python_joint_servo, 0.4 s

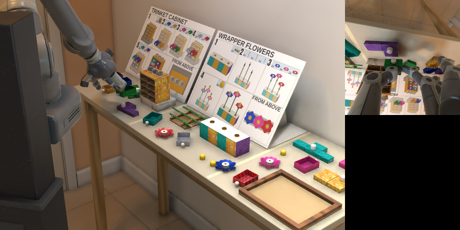R joints -35 45 -31 122 23 -10 -60, 629 -23 879, 49 -28 -82, 52 85 2, 0, tips 0 -12 175, 30 96 175, 0 6 177, -30 96 175. Torso joints 813. Base. Camera -1094 -684 1680, 86 23 -45, 25 -97 -2
arm.servo_j([-0.607, 0.791, -0.538, 2.133, 0.404, -0.175, -1.050])
arm.gripper.move(0.000)
arm.move_thumb(0.000, -0.012, 0.175)
arm.move_index(0.030, 0.096, 0.175)
arm.move_middle(0.000, 0.006, 0.177)
arm.move_ring(-0.030, 0.096, 0.175)
torso.move(0.813)
base.move(0.000, 0.000, 0.000)

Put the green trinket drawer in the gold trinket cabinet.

arm.servo_j([-0.474, 0.791, -0.475, 2.323, 0.432, -0.606, -0.961])
arm.move_thumb(0.000, 0.005, 0.167)
arm.move_index(0.030, 0.094, 0.176)
arm.move_middle(0.000, -0.019, 0.163)
arm.move_ring(-0.030, 0.094, 0.176)
torso.move(0.812)
